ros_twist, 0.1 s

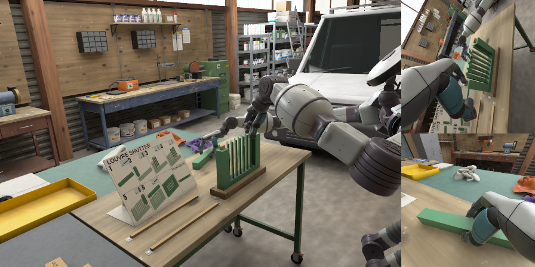R 1047 -163 32, 3 52 -86, 100 -7 0, 36, tips 21 29 153, 29 85 155, 6 85 155. L 686 296 327, 37 18 -91, -43 90 0, 29, tips 24 -24 134, 25 -92 135, 9 -54 93. Base. Camera 423 1444 708, 36 -88 -30, -93 -36 -6

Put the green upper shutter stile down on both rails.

right_twist: {linear: {x: 0.001, y: 0.000, z: 0.013}, angular: {x: 0.00, y: 0.00, z: 0.00}}
right_gripper: {position: 0.019}
right_thumb: {thumb_x: 0.000, thumb_y: 0.000, thumb_z: 0.000}
right_index: {index_x: 0.000, index_y: 0.000, index_z: 0.000}
right_middle: {middle_x: 0.000, middle_y: 0.000, middle_z: 0.000}
left_twist: {linear: {x: 0.000, y: 0.000, z: 0.000}, angular: {x: 0.00, y: 0.00, z: 0.00}}
left_gripper: {position: 0.029}
left_thumb: {thumb_x: 0.000, thumb_y: 0.000, thumb_z: 0.000}
left_index: {index_x: 0.000, index_y: 0.000, index_z: 0.000}
left_middle: {middle_x: 0.000, middle_y: 0.000, middle_z: 0.000}
cmd_vel: {linear: {x: 0.000, y: 0.000}, angular: {z: 0.00}}
